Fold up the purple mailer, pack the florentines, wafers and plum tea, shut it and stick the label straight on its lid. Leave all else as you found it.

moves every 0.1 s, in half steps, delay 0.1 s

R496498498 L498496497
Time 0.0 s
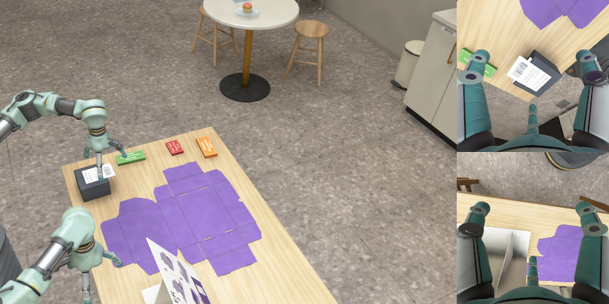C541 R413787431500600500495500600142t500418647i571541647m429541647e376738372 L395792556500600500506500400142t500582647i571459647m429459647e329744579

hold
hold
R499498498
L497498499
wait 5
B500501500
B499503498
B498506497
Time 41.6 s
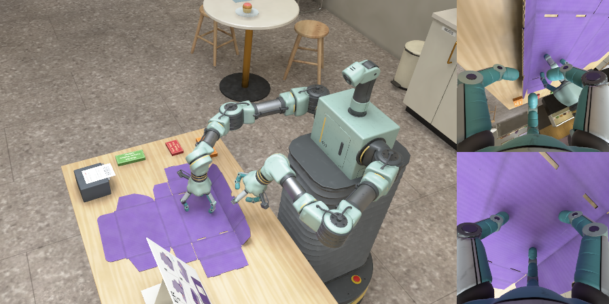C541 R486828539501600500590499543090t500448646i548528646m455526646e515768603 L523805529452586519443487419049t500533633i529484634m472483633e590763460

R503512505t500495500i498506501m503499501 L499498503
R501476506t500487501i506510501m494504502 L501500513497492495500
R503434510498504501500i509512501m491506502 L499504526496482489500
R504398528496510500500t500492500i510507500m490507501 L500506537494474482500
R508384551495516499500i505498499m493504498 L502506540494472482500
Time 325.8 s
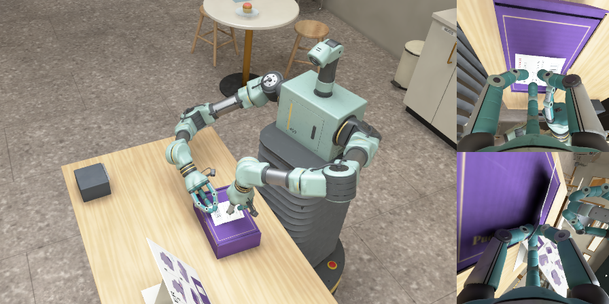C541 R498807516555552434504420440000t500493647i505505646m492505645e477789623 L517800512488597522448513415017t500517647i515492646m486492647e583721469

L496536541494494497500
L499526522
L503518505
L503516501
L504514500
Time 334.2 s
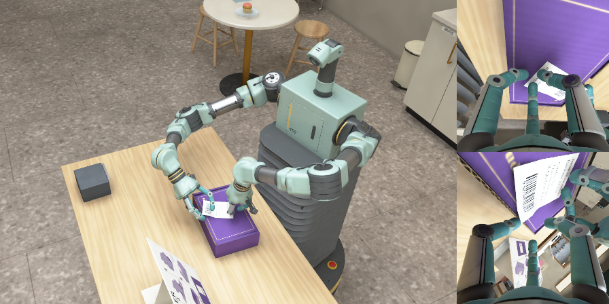C541 R491806509560567455554426460045t500469647i526515647m474515646e474774603 L518810519489598518451510413017t500517647i515491646m486492647e578724471

R505496501
R508492502 Lt500503501
R512488505
R513486506t500503500
R514488508
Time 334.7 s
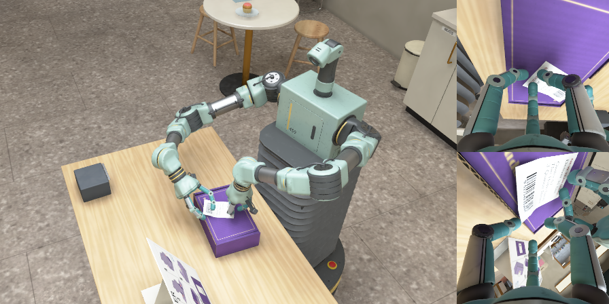C541 R492804509560567456554426460044t500471646i526515647m474515646e474774604 L518809519489598518451510413018t500517647i515491646m486492647e578724471

R511492507t500500501
R508496507t500498500
hold
Rt500499500
hold
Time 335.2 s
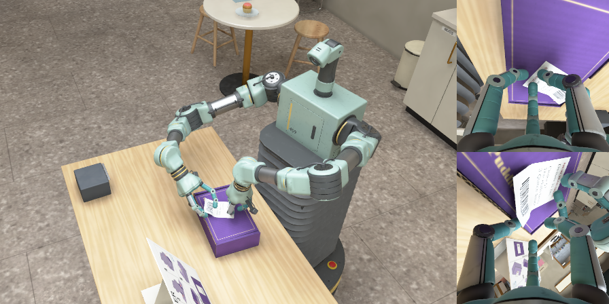C541 R493804510560567455554426460045t500470646i526515647m474515646e474774605 L518809519489598518451510413018t500517647i515491646m486492647e578724471

hold
R505500509500508500500
R508500518500516500500
R510502525500522500500 Lt500502501
R512502525500520500500
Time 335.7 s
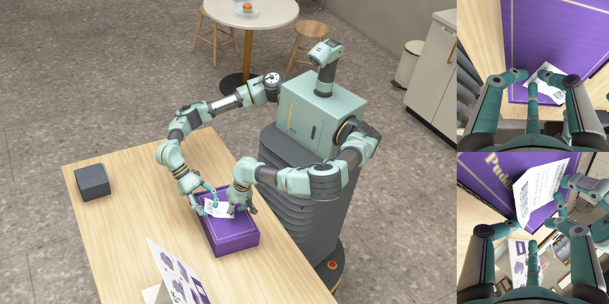C541 R494804513556567451551426456045t500470647i526515647m474515646e473776610 L518809519489598518451510413018t500517647i515491646m486492647e578724471

R511502524500518500500
R512500521500516500500
R511500519500516500500
R510498517500512500500
R507498512500508500500
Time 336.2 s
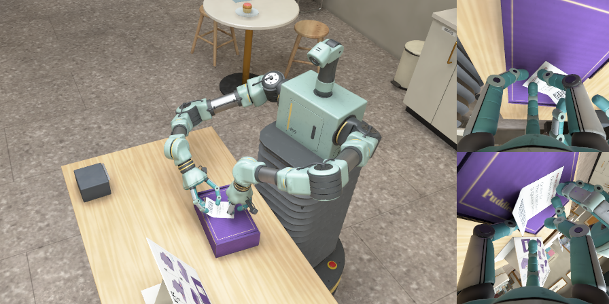C541 R496805517550567445545426450045t500470647i526515647m474515646e473779618 L518809519489598518451510413018t500517647i515491646m486492647e578724471

hold
hold
R503496501
hold
Rt500504500i496498500m503498500 Lt500502500
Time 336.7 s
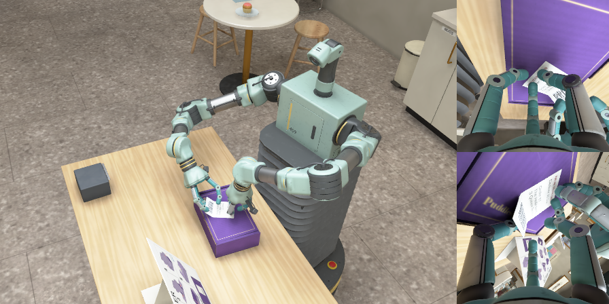C541 R496805518549567444544426450044t500470647i526515647m474515646e473779620 L518809519489598518451510413018t500517647i515491646m486492647e578724471

R501500502t500505500i495497500m504498500
R499502503t500505500m504498500
R498502504t500505500i495497500m504498500 Lt500501501
R498502504t500505500i495497500m504498500
R499502505t500505500i495497500m504498500
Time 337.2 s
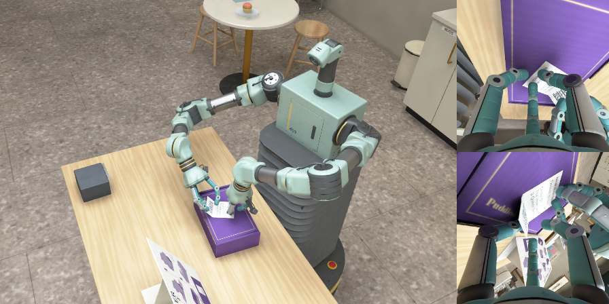C541 R495805518549567444544426450030t500477647i520511647m479512647e473780620 L518810519489598518451510413018t500518647i515491646m486492647e578724471

R500502504t500505500i495497500m504498500
R500502504t500505500i495497500m504497500
R499502503t500505500i495497500m504497500
R498504504t500505500i495497500m504497500
R499504505t500506500i495497500m504497500
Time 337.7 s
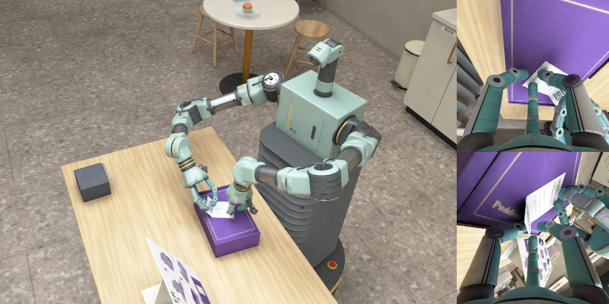C541 R494806519549567444544426450017t500484647i513507647m484509647e474780621 L518809519489598518451510413018t500518647i515491646m486492647e578724471

R500504504t500500499i495497500m505497500
R500502504t500499499i494497499 Lt500501500
R500502504i494497499m505496499
R499504505m505496500
Ri497498500 Lt500500501
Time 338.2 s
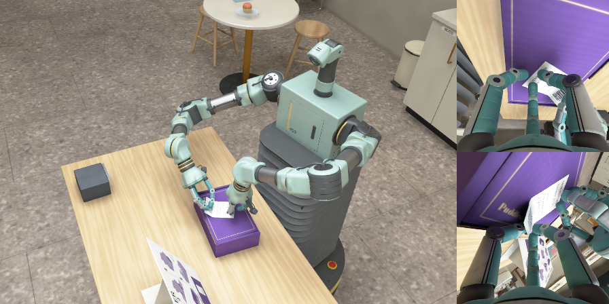C541 R494808520549567444544426450006t500484647i505503647m490506647e474780622 L518810519489598518451510413018t500517646i515491646m486492647e578724471

R499502505m505497500
Rm502498499
Rt500504498i494497496m506496496
Rt500507497i490495494m509494494
Rt500509496i488494492m512493492 Lt500502500
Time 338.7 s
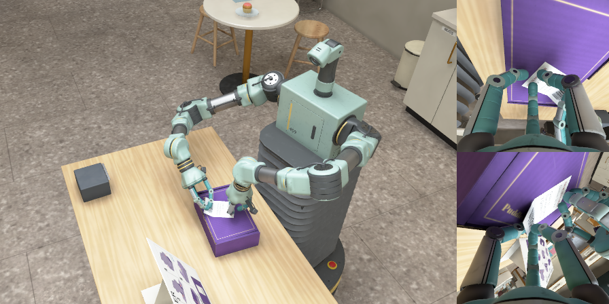C541 R493808520549567444544426450003t500485646i504500646m493505647e474781622 L518809519489598518451510413017t500517647i515491646m486492647e578724471

Rt500507497i491497495m509494494
Rt500505498i492498496m508494495
Rt500506498i491497495m508494495
Rt500505498i492498496
hold
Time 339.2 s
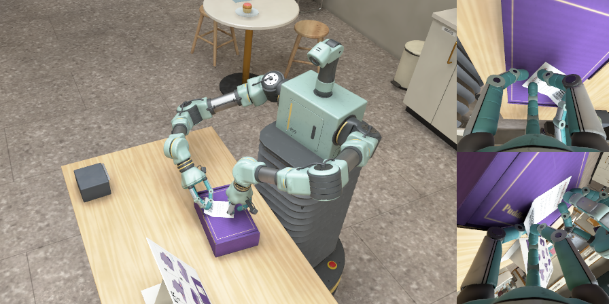C541 R493808520549567444544425450001t500486646i504500646m494505646e474781622 L518810519489598518451510413017t500517646i515491646m486492647e578724471

L503496501
Rt500506497 L503488501t500501501
Ri491497495 L500480496
Rm509494495 L490474467
L478478434500502500500t500499499
R503498501 L470490409500504500500
Rm509494494 L468502408
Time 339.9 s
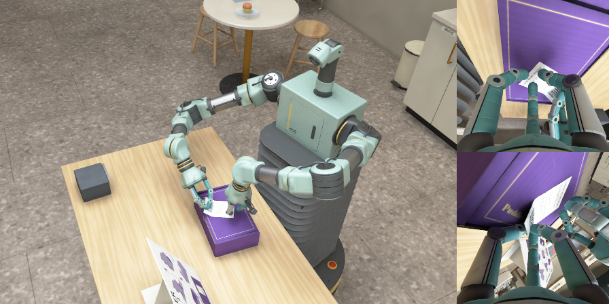C541 R493808520549567444544425450001t500487646i504500646m494505647e474781622 L515806510490598518450510414018t500517646i515491646m486492647e581723470

Rt500506497i490497494 L478514434
Rm510493494 L490518467
Rt500507497 L500520493
Ri489496494 L503516501
R504494500
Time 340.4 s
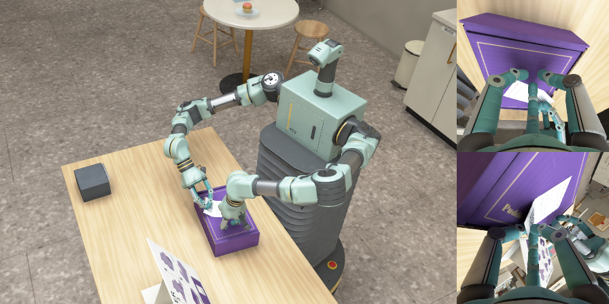C541 R493808520549567444544425450001t500487646i504500646m494505647e474781622 L512809501490598518450511414017t500517646i515491646m486492647e581727468

R507490500m511493493 L503504501
R509484499
R509480499t500507497
R509476499i488496493 Li501500501
R509476499t500506497i490497494m509494494 Lt500500501
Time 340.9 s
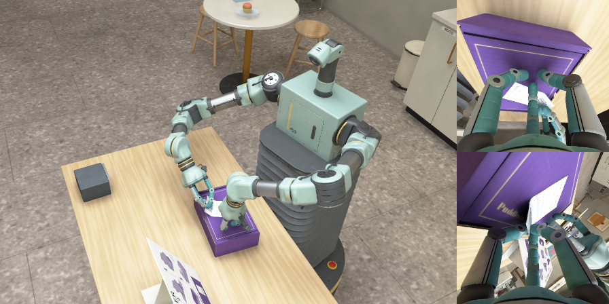C541 R494806520549567444544426450000t500487646i504499646m494505646e473779622 L512810501490598518450510414017t500517646i514491646m486492647e581727468

R512474500t500507497i489497494m510493494 Li502500501
R511474498t500504498i492498496m508495495
hold
R504490500
Lt500501500
